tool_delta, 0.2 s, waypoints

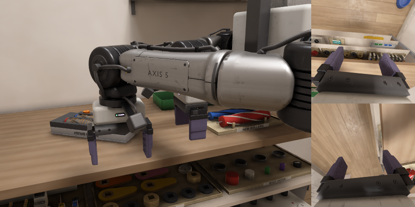R 76 232 611, 0 100 0, -23 0 97, 94. L -76 232 480, -1 100 0, -97 -1 -24, 94. Base. Camera 352, -1 27 96, 100 3 0

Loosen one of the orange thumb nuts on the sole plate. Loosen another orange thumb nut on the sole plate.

R500500500500500500500 L500500500500500500500 B501500499
